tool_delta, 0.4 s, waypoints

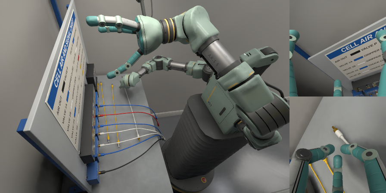R -103 822 874, -26 73 64, 28 69 -67, 14, tips 0 -15 146, 13 7 146, -13 7 146. L -89 196 353, -96 17 -20, -20 0 98, 142, tips 0 82 147, 71 -41 147, -71 -41 147. Base. Camera 1732, 6 74 67, 100 -8 0

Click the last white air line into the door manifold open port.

R500501506501500501501t500499500i500500500m500500500 L500500500500500500500
